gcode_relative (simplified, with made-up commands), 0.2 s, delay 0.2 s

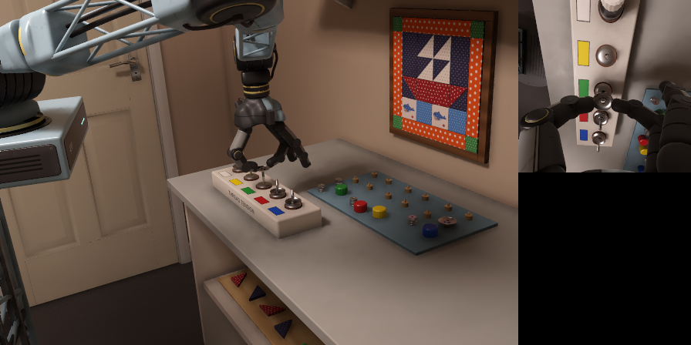R 565 158 94, 0 0 -100, 96 29 0, 25, tips 0 -28 158, 30 100 174, 0 21 160, -30 101 173. Base. Camera 351 -1066 541, 15 93 -35, 98 -19 -8

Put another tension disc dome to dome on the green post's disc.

G91 G1 X-0.3 Y0.1 Z-0.9 A0.0 B0.0 C0.0 S10.6
